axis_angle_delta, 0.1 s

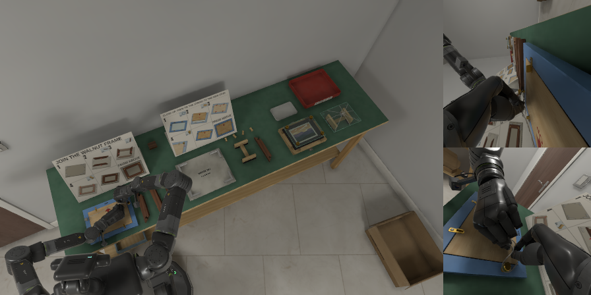R 458 -105 37, 2 21 -98, 33 92 20, 0, tips 15 42 125, 17 52 126, 6 44 66, -10 41 59, -21 40 54. L 432 -89 41, 79 -30 -54, 24 96 -18, 0, tips 15 -41 124, 17 -51 125, 7 -45 63, -10 -43 56, -22 -42 51. Base. Camera -244 -359 1709, 41 -21 -89, -43 -90 1

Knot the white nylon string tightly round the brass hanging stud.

right position: 0.2 -0.1 0.1; thumb: 0.0 0.9 -0.3; index: 0.1 -0.8 -0.3; middle: 0.0 0.0 -0.1; ring: 0.0 0.0 -0.1; little: 0.0 0.0 0.0
left position: 0.0 0.0 0.0; thumb: 0.2 -1.3 -0.5; index: 0.2 1.3 -0.5; middle: 0.0 0.0 0.0; ring: 0.0 0.0 0.0; little: 0.1 0.1 0.1
